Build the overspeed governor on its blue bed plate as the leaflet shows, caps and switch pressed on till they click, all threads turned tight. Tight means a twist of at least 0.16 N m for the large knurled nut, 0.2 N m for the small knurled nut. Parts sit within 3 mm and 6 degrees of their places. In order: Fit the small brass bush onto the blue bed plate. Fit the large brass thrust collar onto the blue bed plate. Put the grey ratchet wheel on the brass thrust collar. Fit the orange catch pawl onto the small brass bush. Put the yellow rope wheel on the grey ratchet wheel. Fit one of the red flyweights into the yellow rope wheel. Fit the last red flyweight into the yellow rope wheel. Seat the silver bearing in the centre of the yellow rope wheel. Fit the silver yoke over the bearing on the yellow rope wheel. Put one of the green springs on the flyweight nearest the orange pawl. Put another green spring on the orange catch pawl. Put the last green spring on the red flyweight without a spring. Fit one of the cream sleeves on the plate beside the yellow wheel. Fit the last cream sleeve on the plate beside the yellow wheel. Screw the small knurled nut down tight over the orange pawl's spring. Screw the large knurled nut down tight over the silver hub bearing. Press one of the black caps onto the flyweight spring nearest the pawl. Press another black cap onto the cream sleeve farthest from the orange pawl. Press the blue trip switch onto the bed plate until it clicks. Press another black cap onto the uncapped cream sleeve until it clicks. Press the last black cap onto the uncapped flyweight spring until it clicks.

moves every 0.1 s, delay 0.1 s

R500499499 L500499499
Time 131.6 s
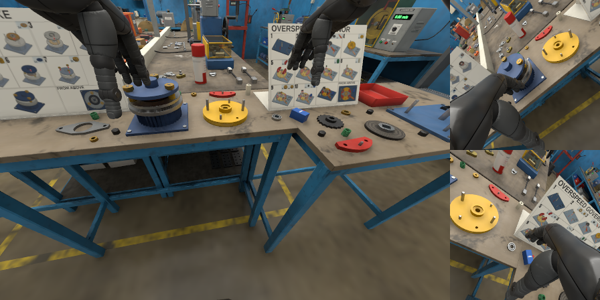C544 R545526344500600500490500600096t515488623i521606624m504606625r487607622l472604602e601521281 L463525306500600500510500400096t515512623i521394624m504394625r487393622l472396602e398504251 E495527

R500497498 L500497498
R500492497e499495499 L500493497e501500505
R499486497501500500500e498490498 L500487497501500500500e501498506
R499480497e497484496 L500482497e501493505
R500479497e497481495 L499479497e502489504
R500474497e496475494 L500474498e503484502
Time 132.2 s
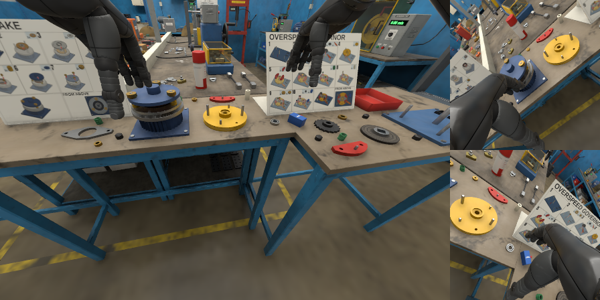C542 R545526347500600500490500600096t515488623i521606624m504606625r487607622l472604602e600522283 L463525308500600501510501401096t515512623i521394624m504394625r487393622l472396602e398507255 E495527

R500471498e495473493 L500471498e504482501
R500471499501500500500e494473494 L500472499501500500500e505482501
R500475500e495476494 L499476499e503483500
R499476500e495476495 L500476499e503482499
R499476499e496475494 L500476499e504480498
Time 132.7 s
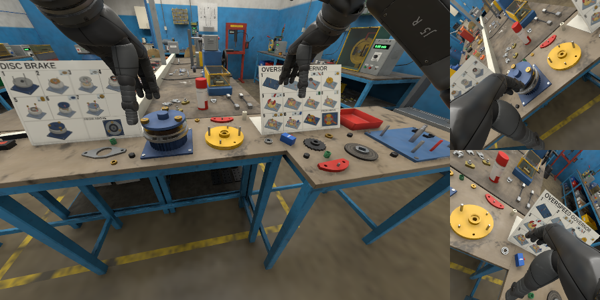C538 R544528356500600501490499599096t515488623i521606624m504606625r487607622l472604602e597525289 L462527317500600501510501401096t515512623i521394624m504394625r487393622l472396602e399514265 E495527

R500478498e496476494 L500477499e503481498
R500480499e497478495 L500480499e503483499
R500478500500500500500e496477496 L500479500e503483499
R499476500e495476496 L499477500500500500500e503481499
R500476499e496475495 L499476499e503481499
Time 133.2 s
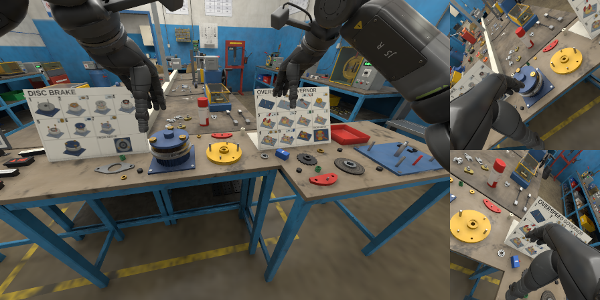C534 R543531364500600501490499599096t515488623i521606624m504606625r487607622l472604602e594526294 L462530325500600501510501401096t515512623i521394624m504394625r487393622l472396602e399518272 E495527

R500478499e497476495 L500477499e503481499
R500477499e496476496 L500477499e503481499
R499478499e496477497 L500478500e503482499
R499479500500500500500e496479497 L499479500e503483500
R500480500e497479498 L499481500e502484500
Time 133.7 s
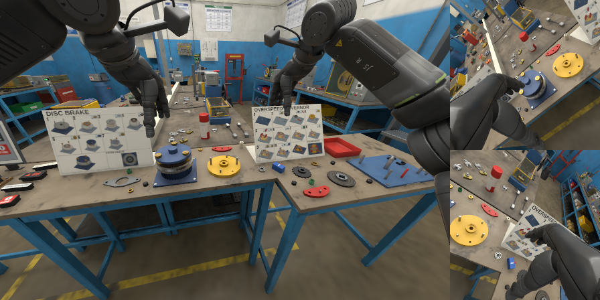C532 R543533370500600501490499600096t515488623i521606624m504606625r487607622l472604602e592528298 L461532332500600501510501400096t515512623i521394624m504394625r487393622l472396602e400522277 E495527

R500478499e497478497 L500478499500500500500e503482501
R500477499500500500500e497477497 L500477499e503482501
R500478499e497478498 L500478499e503483501
R500480499e497479498 L500480499e502484501
R499481500e498480499 L500481500e503485502
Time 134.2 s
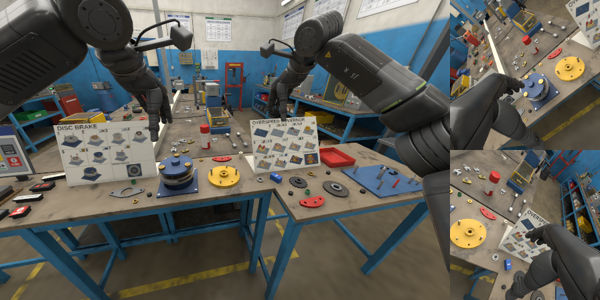C530 R543535375500600500490500600096t515488623i521606624m504606625r487607622l472604602e590529301 L460534337500600501510501400096t515512623i521394624m504394625r487393622l472396602e401525282 E495527

R499480500e497479499 L499480500499500500500e503485503
R499478500500500500500e497478499 L499478499e503484503
R500478499e498479499 L500479499e503485504
R500480498e500480500 L500480499e502486504
R500484498e502482500 L500484499e501489505
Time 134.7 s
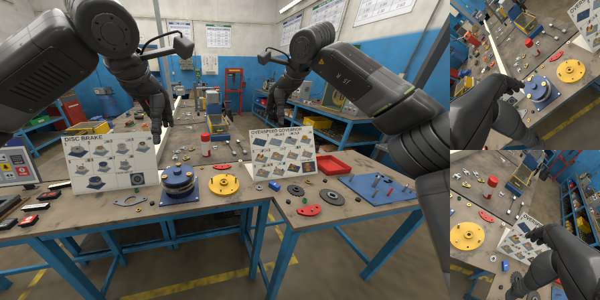C529 R542537378500600500490500600096t515488623i521606624m504606625r487607622l472604602e589529303 L460536339500600500510500400096t515512623i521394624m504394625r487393622l472396602e402529286 E495527

R500489499e501487500 L499489499e502495506
R500494499e500493500 L500494499e503501505
Le503503504
hold
hold
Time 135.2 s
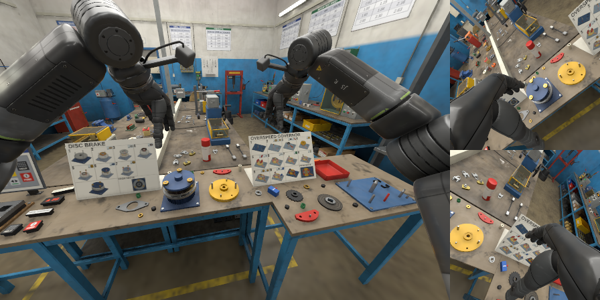C528 R542539379500600500490500600096t515488623i521606624m504606625r487607622l472604602e589530303 L460538340500600500510500400096t515512623i521394624m504394625r487393622l472396602e403533288 E495527

hold
hold
E497501
E479507
E449516
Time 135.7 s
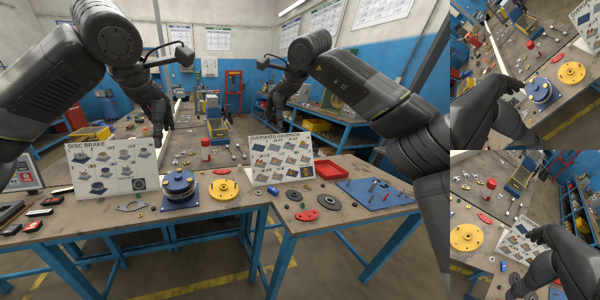C529 R541539379500600500490500599096t515488623i521606624m504606625r487607622l472604602e589530304 L459538340500600500510500401096t515512623i521394624m504394625r487393622l472396602e403534288 E495527

E415527
E390535
E380538
E389535
E417526
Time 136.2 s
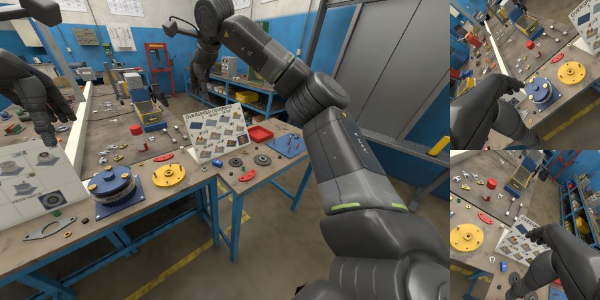C537 R467535381500600500446500584096t515488623i521606624m504606625r487607622l472604602e544527336 L412534309500600500554500416096t515512623i521394624m504394625r487393622l472396602e385530237 E468536

hold
hold
hold
hold
hold
